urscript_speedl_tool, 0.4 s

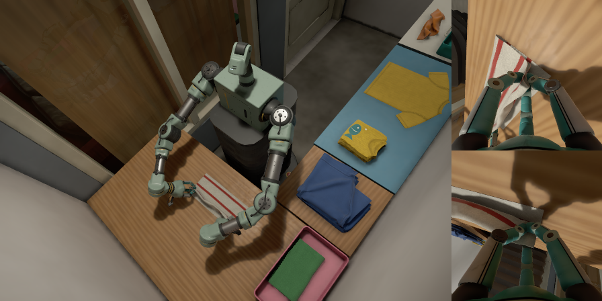R -406 1387 491, 53 83 20, -40 4 92, 0, tips 0 -5 147, 6 2 149, -9 6 148. L -201 1388 309, 28 86 42, 33 33 -89, 0, tips 0 4 148, 9 -7 147, -5 -4 148. Base. Camera 2204, -14 88 45, 99 16 0

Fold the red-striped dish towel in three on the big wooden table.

speedl(in_tool([0.002, -0.001, 0.002, -0.02, -0.01, 0.01]), a=5) # right
rq_move(172) # right
set_thumb([0.000, 0.000, 0.000]) # right
set_index([0.000, 0.000, 0.000]) # right
set_middle([0.000, 0.000, 0.000]) # right
speedl(in_tool([-0.002, 0.002, 0.003, 0.00, 0.02, -0.01]), a=5) # left
rq_move(178) # left
set_thumb([0.000, 0.000, 0.000]) # left
set_index([0.000, 0.000, 0.000]) # left
set_middle([0.000, 0.000, 0.000]) # left
set_base([0.000, 0.000, 0.000])
